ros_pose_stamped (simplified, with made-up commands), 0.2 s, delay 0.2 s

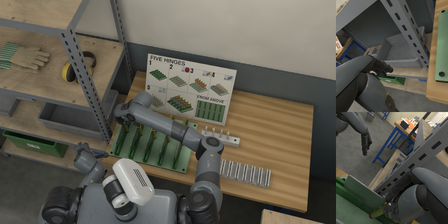R 554 151 117, 0 0 -100, 16 99 0, 7, tips 17 35 123, 24 57 124, 6 61 124, -13 40 64. L 385 295 56, 0 0 -100, -82 -57 0, 96, tips 17 13 122, 29 -106 123, 6 -107 125, -18 -107 121. Base. Camera -193 -179 1537, 50 8 -86, 11 -99 -3
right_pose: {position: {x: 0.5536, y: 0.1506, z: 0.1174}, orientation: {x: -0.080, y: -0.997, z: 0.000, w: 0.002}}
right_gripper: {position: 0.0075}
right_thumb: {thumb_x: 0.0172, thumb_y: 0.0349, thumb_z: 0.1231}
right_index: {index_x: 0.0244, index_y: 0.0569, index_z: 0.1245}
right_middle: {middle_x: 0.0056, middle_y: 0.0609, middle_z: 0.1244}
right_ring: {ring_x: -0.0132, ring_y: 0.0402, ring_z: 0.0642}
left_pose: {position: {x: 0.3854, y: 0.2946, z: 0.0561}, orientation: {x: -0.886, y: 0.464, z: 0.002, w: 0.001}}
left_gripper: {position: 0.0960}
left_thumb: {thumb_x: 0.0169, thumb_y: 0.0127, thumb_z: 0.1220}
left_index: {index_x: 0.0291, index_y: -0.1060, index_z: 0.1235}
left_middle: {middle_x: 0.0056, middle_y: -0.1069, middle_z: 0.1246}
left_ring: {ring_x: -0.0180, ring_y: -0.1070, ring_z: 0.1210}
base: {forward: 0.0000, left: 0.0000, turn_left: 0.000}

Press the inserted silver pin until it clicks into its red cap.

right_pose: {position: {x: 0.5543, y: 0.1502, z: 0.1262}, orientation: {x: -0.080, y: -0.997, z: 0.000, w: 0.002}}
right_gripper: {position: 0.0000}
right_thumb: {thumb_x: 0.0171, thumb_y: 0.0407, thumb_z: 0.1222}
right_index: {index_x: 0.0243, index_y: 0.0539, index_z: 0.1241}
right_middle: {middle_x: 0.0056, middle_y: 0.0557, middle_z: 0.1228}
right_ring: {ring_x: -0.0132, ring_y: 0.0402, ring_z: 0.0597}
left_pose: {position: {x: 0.3854, y: 0.2944, z: 0.0561}, orientation: {x: -0.886, y: 0.464, z: 0.002, w: 0.001}}
base: {forward: 0.0000, left: 0.0000, turn_left: -0.001}
